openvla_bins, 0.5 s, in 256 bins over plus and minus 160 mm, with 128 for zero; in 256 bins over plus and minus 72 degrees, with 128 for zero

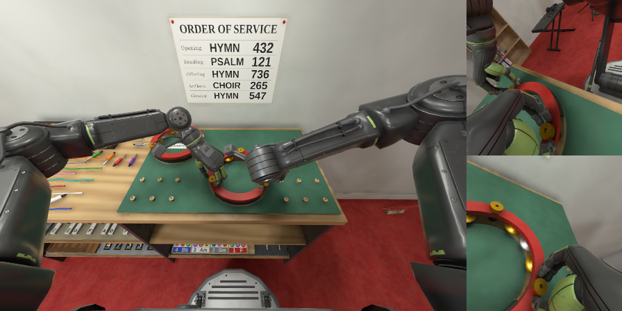R 108 91 530, -1 71 71, 57 -58 58, 31, tips 14 23 124, 23 69 125, 6 69 125, -10 42 57, -22 41 51. L -76 80 541, -2 70 71, -89 -34 31, 28, tips 13 -25 124, 24 -69 125, 6 -69 125, -10 -43 55, -22 -42 50. Base. Head 0 46. Camera 517, 0 -70 -72

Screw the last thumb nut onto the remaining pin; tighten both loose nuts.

128 128 128 129 79 77 90 128 128 128 128 128 128 128 128 128 128 127 133 128 127 133 129 128 129 128 74 74 87 129 129 128 128 127 128 128 127 128 128 130 136 128 130 134 128 128 128 128 128
